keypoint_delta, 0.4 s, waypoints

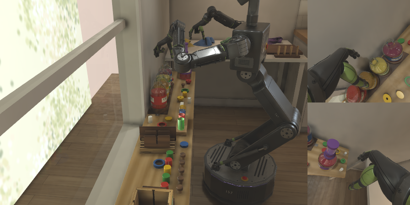R 317 527 2209, 0 100 -3, -89 1 46, 91, tips 15 -7 124, 24 97 126, 6 100 125, -10 40 67, -22 39 59. L 50 536 1790, 0 100 0, 89 0 -45, 90, tips 15 7 124, 24 -97 126, 6 -100 125, -10 -40 67, -22 -39 59. Base. Camera 825, -2 44 90, 100 4 0

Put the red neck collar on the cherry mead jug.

R430569536475500503516499477t500518501i500489500m500489500r500501498l501500499 L482511400481500517518500485t500483501i500511500m500511500r500500498l501500499 B500500500
